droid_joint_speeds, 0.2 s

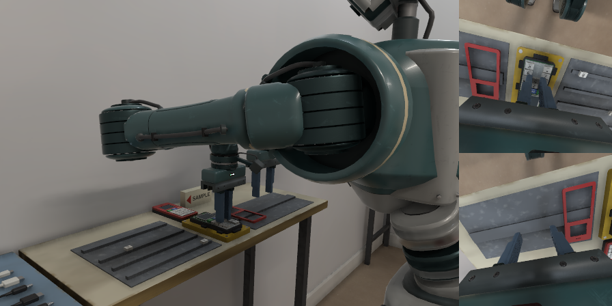R joints 84 49 -92 111 -96 85 -118, 424 -195 59, 0 0 -100, 0 100 0, 55. L joints 81 17 -92 100 80 -87 84, 399 5 40, 0 0 -100, 0 100 0, 14. Torso joints 343. Base. Camera -149 642 341, 63 -76 -17, -76 -65 2

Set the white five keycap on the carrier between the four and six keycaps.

[0.00, 0.00, 0.00, 0.00, 0.00, 0.00, 0.00, 0.50, 0.00, 0.00, 0.00, -0.01, 0.00, 0.00, -0.01, 0.91, 0.000, 0.000, 0.000, 0.00]
